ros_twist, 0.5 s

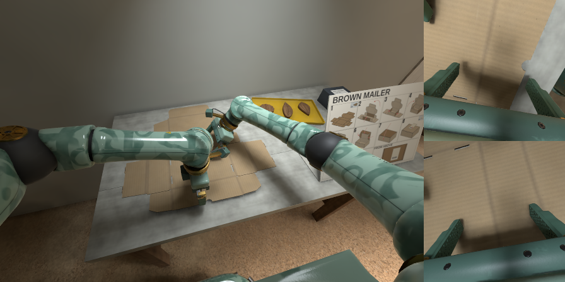R 593 -113 18, 2 58 -81, 100 -4 0, 109. L 416 -40 45, 5 1 -100, -100 2 -5, 110. Base. Head -14 49. Camera 155 -19 552, 64 -16 -75, -24 -97 0

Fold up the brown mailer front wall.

right_twist: {linear: {x: 0.000, y: 0.000, z: 0.000}, angular: {x: 0.00, y: 0.00, z: 0.00}}
right_gripper: {position: 0.110}
left_twist: {linear: {x: -0.009, y: 0.000, z: -0.056}, angular: {x: 0.00, y: 0.00, z: 0.00}}
left_gripper: {position: 0.110}
cmd_vel: {linear: {x: 0.000, y: 0.000}, angular: {z: 0.000}}
head: {pan: 0.00, tilt: 0.00}
